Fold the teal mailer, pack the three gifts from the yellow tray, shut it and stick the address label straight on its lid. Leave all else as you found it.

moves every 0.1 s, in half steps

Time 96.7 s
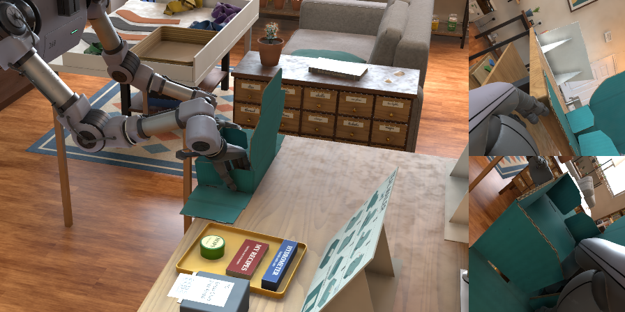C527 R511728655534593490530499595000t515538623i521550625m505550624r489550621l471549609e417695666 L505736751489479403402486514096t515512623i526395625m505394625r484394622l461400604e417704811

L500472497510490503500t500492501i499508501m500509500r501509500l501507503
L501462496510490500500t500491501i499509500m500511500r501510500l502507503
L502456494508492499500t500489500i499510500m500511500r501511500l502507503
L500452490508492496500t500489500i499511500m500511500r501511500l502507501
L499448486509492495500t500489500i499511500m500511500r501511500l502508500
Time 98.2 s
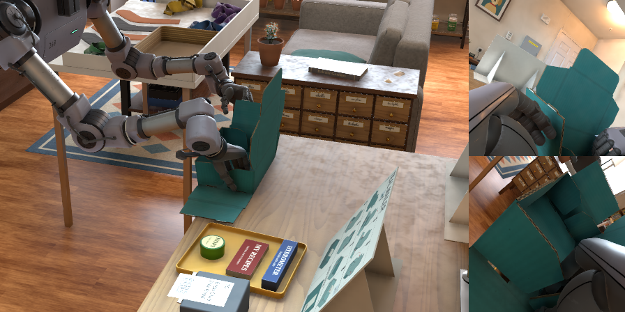C527 R511728655534593490530499595000t515538623i521550625m505550624r489550621l471549609e417695666 L510709736480531407411534531028t516474624i522433625m505430625r487430622l467429609e420702812

L509486466516518461500t499502501i500497501m500499500
L511488468513518462500i501493501
L511490468513520462500i501490502m500497501
L511492468513522459500i501493501
L511494468511522458500i500495501
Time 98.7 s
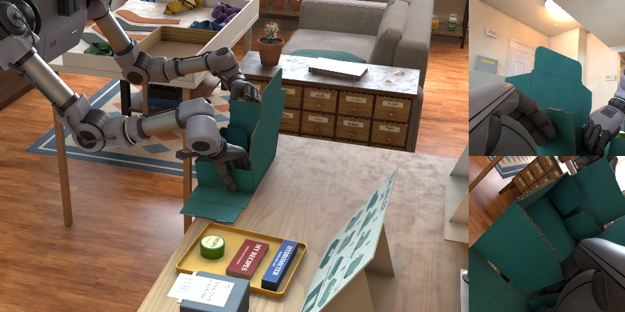C527 R511728655534593490530499595000t515538623i521550625m505550624r489550621l471549609e417695666 L514706728480551417437558551031t515476624i523430625m505430625r487430622l467429609e431702801

L511494468509522458500
L510496469507522459500
L510498469506522458500
L510498472505522460500i500499500
L510500475502524463500
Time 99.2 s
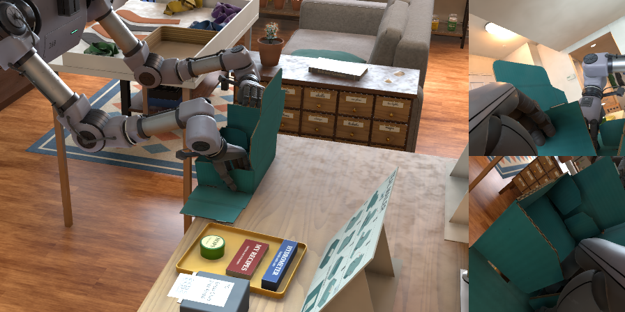C527 R511728655534593490530499595000t515538623i521550625m505550624r489550621l471549609e417695666 L517705720486563424476573565032t514476625i523428626m505430625r487430622l467429609e442699790

L511504478502526463500i500500499
L509506479500526462500i500501500
L509508479498526462500
L509510479499526463500
L502518481507516475500
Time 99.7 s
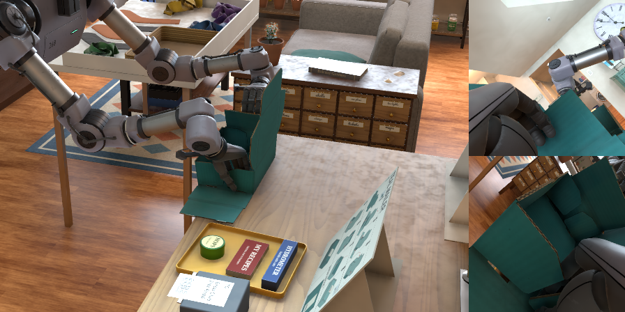C527 R511728655534593490530499595000t515538623i521550624m505550624r489550621l471549609e417695666 L521706714492567426520574564031t514476625i523430625m505430625r487430622l467429609e454691780

L496526486519504490500
L494528492521500497500i500501500
L496522499521500497500
L496520499527498496500i500504499
L494520495531498494500i500505499
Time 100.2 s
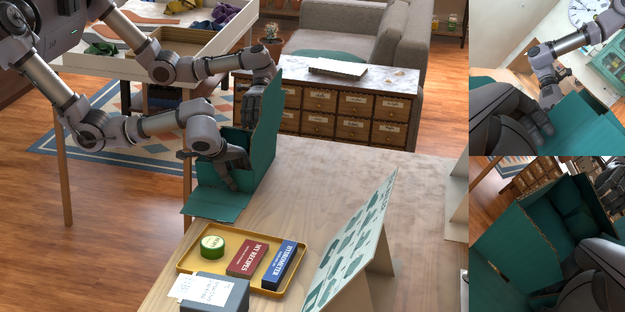C527 R511728655534593490530499595000t515538623i521550624m505550624r489550621l471549609e417695666 L521711712495579439527560576033t514476625i523426626m505430625r487430622l467429609e454691774

L493522489533498494500i499506499
L491522485533500494500i499506499
L494524485531500487500
L497528487529500480500i500504500
L502528488524500471500
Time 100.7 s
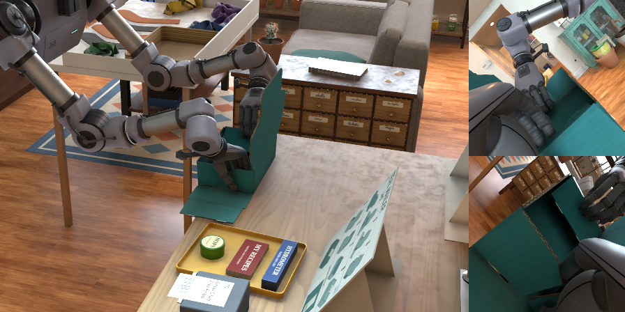C527 R511728655534593490530499595000t515538623i521550625m505550624r489550621l471549609e417695666 L521716709505593463532533589031t514476625i523430625m505430625r487430622l467429609e452692763

L505528491519500464500
L508528494515498463500
L509528495514498465500
L508526496511496470500
L507522498509496476500
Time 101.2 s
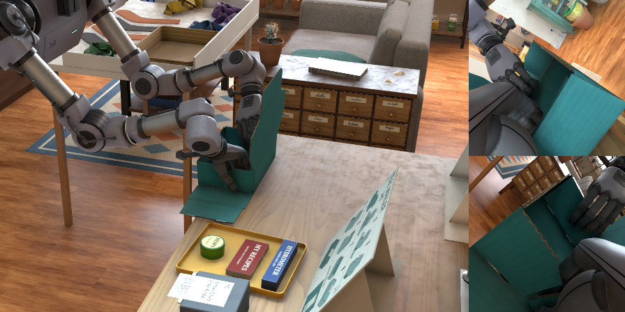C527 R511728655534593490530499595000t515538623i521550625m505550624r489550621l471549609e417695666 L525723707535591476538510592031t514476625i522431626m505430625r487430622l467429609e444696755

L503514500507498485500
Li500502499
hold
hold
L499502502t501496500i500500501m500503500r500503500l501503500
